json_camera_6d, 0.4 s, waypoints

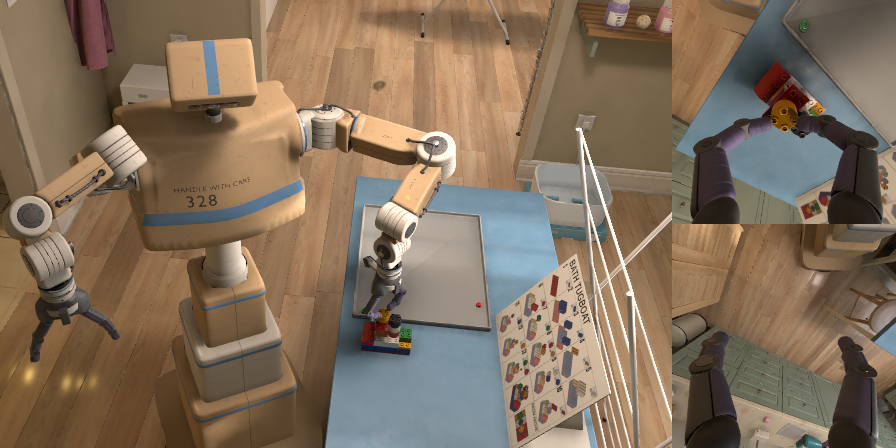R -500 231 1317, -5 75 66, 92 -23 33, 126, tips 0 -74 146, 0 74 147. L 120 228 1744, -4 76 65, 77 -39 51, 25, tips 0 22 130, 0 -20 131. Base. Camera 1431, 5 -75 -66
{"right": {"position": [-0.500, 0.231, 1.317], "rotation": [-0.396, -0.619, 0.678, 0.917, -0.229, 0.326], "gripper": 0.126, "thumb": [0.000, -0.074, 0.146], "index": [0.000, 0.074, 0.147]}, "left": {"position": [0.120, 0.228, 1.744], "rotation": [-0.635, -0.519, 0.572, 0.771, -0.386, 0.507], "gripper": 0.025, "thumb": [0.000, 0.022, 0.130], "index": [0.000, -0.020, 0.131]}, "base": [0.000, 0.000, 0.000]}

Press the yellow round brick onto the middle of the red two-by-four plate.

{"right": {"position": [-0.500, 0.232, 1.317], "rotation": [-0.396, -0.619, 0.678, 0.917, -0.229, 0.326], "gripper": 0.126, "thumb": [0.000, -0.074, 0.146], "index": [0.000, 0.074, 0.147]}, "left": {"position": [0.121, 0.234, 1.750], "rotation": [-0.636, -0.518, 0.572, 0.771, -0.386, 0.507], "gripper": 0.011, "thumb": [0.000, 0.015, 0.127], "index": [0.000, -0.009, 0.126]}, "base": [0.000, 0.000, 0.000]}
